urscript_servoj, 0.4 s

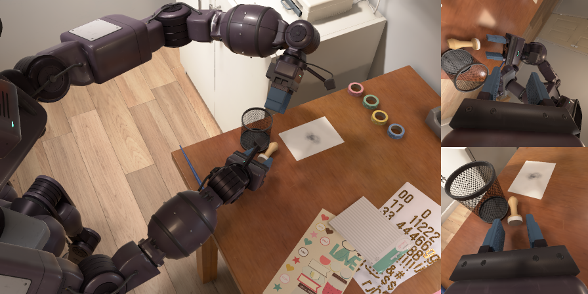R joints 96 -2 -38 61 -130 43 -22, 741 354 46, 23 86 -46, 97 -25 1, 42. L joints 77 82 -17 75 128 -99 10, 753 415 196, -10 -76 -64, -9 -63 77, 50. Torso joints 57. Camera 893 -409 1135, -19 57 -80, 94 33 1
servoj([1.6841, -0.0313, -0.6570, 1.0631, -2.2626, 0.7518, -0.3804]) # right
rq_move(141) # right
servoj([1.3445, 1.4274, -0.2979, 1.3044, 2.2366, -1.7200, 0.1789]) # left
rq_move(118) # left
set_torso([0.057])

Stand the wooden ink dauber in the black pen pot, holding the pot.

servoj([1.7325, -0.0383, -0.7258, 0.9595, -2.1683, 0.6691, -0.4158]) # right
servoj([1.3453, 1.4262, -0.2991, 1.3008, 2.2352, -1.7218, 0.1767]) # left
